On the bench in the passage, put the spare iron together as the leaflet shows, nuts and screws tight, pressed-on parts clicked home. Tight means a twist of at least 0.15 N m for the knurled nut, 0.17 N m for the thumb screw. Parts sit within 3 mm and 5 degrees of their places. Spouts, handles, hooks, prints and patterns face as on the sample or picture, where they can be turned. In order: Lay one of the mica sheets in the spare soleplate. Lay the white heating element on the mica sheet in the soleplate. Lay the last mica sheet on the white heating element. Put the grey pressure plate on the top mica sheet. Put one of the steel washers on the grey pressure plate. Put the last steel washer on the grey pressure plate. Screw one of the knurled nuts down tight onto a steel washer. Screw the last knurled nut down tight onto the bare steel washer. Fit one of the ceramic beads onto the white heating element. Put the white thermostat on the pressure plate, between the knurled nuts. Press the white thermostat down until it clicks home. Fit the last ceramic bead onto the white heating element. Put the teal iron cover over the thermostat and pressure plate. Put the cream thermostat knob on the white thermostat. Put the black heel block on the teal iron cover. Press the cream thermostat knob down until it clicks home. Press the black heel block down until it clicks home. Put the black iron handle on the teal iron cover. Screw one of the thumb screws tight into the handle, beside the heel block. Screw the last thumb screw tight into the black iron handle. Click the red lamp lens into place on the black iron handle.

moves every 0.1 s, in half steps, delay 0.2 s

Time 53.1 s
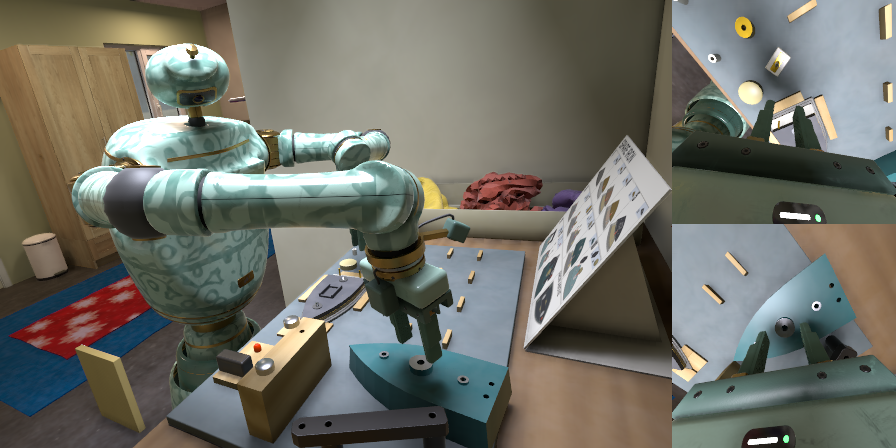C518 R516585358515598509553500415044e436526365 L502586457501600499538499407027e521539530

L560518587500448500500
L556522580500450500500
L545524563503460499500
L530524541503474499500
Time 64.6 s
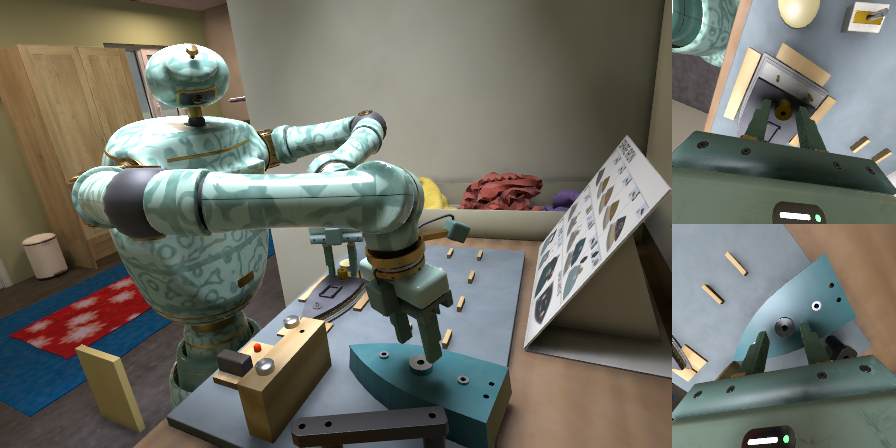C518 R516585358515598509553500415044e436526365 L491594441500600500600500492036e517526507

L500498500499388502500
L499498502499390502500
L499498502500388500500
L499498502500390500500
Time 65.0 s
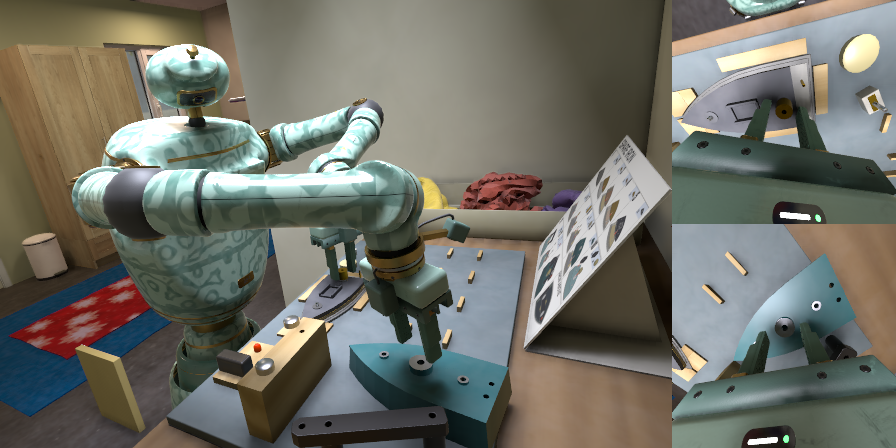C518 R516585358515598509553500415044e436526365 L491594441500600499572501569036e516518506

L500498500500396500500
L497498501500436500500
L499498502498478499477
hold
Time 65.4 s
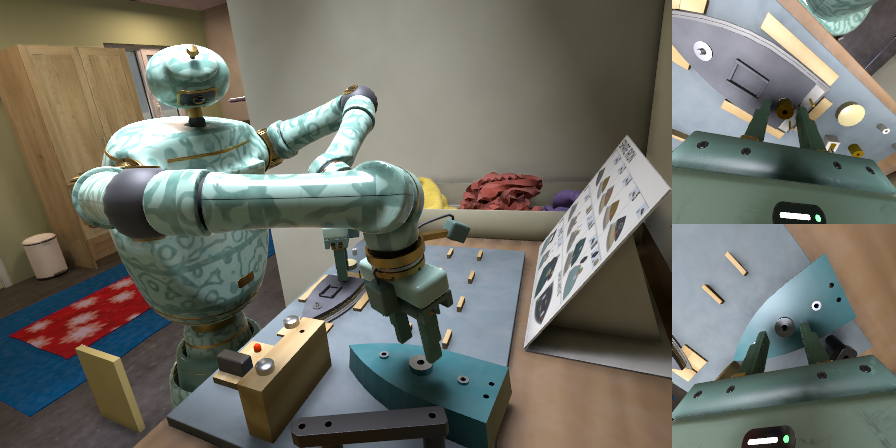C518 R516585358515598509553500415044e436526365 L491594441501600499503501600036e513510503

hold
hold
L500498500500510500500
L498500499500550500500
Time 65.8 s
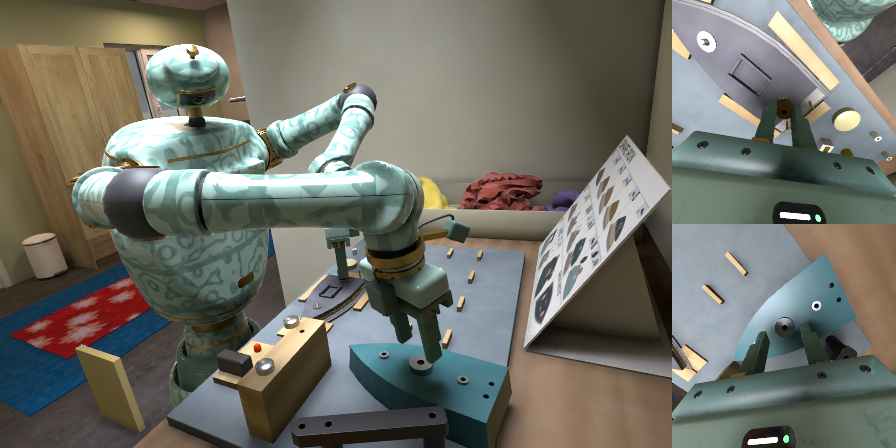C518 R516585358515598509553500415044e436526365 L491594441501600499499501600021e512509503

L498500499500594500490
L498500499500614500500
L498500499500616500500
L498500499502616501500
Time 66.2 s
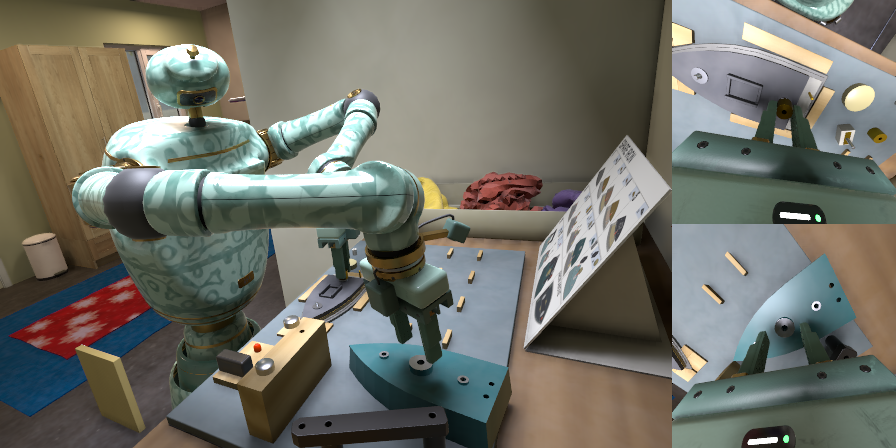C518 R516585358515598509553500415044e436526365 L491594441500600499545501589021e514512505

L497500501501618498500
L499500502501618498500
L499500502501616498500
L499500502501616498500
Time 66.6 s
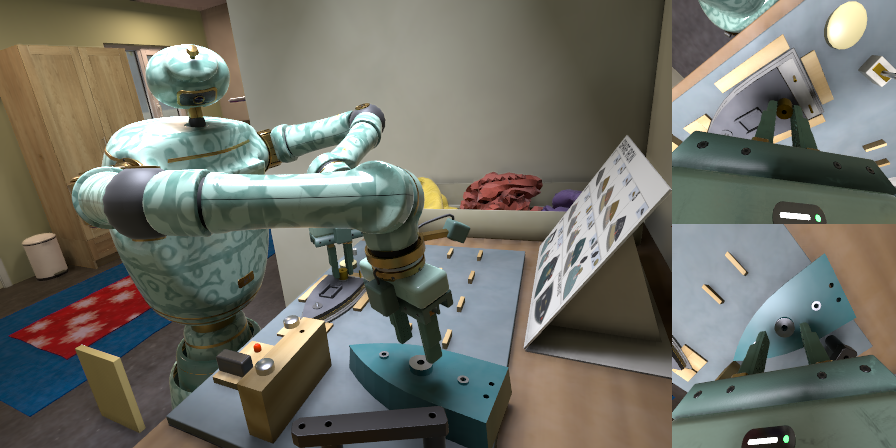C518 R516585357515598509553500415044e436526365 L490594441500600499598500521021e517522506

L499500502501616498500
L499500502501618498500e501544503
L501500503501618498500
L501500503501618498500
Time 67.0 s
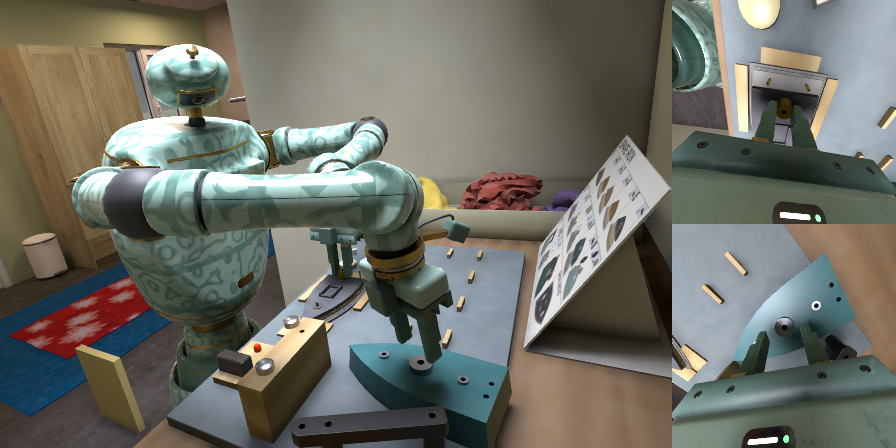C518 R516585357515598509553500415044e436526365 L490594441500600499578500437021e518530507

L499500502501616498500
L500500500499616497500
L500500500498618499500
L500502500498618499500e495544502
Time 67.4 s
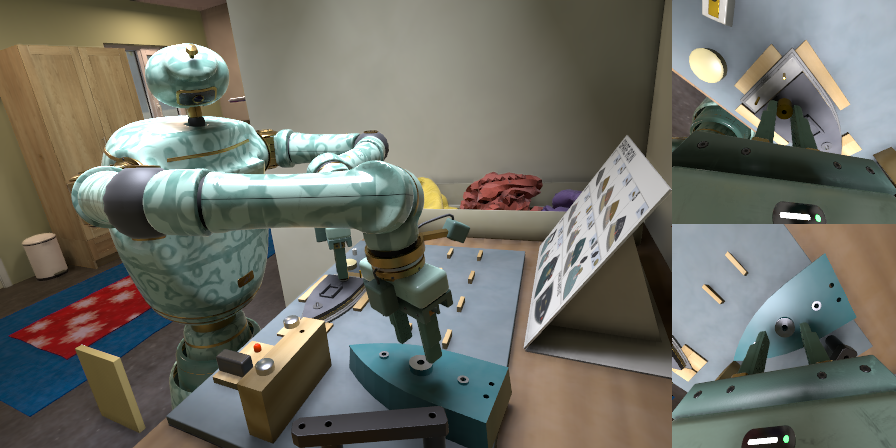C518 R516585358515598509553500415044e436526365 L490594441500600500500500400021e518539508

L500502500498616499500
L500502500498618499500
L501502498498618499500e490546498
L499502497500616500500
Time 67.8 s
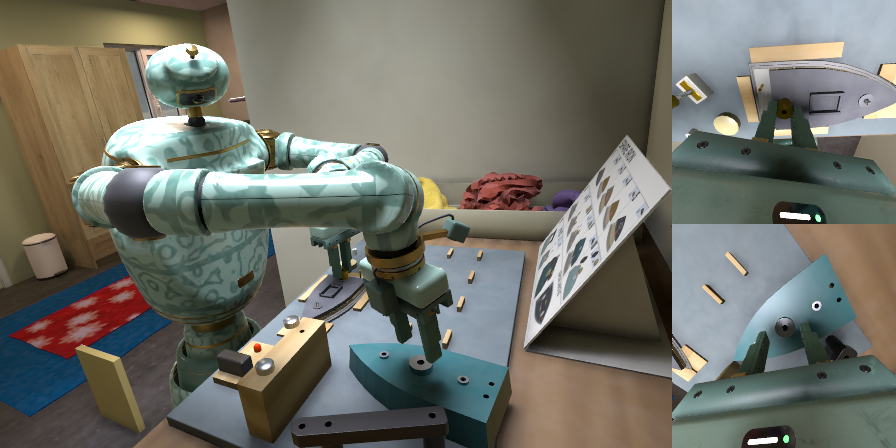C518 R516585358515598509553500415044e436526365 L490594441501600500422500437021e517547508

L499502497500608500500
L499502497500568500500
hold
hold
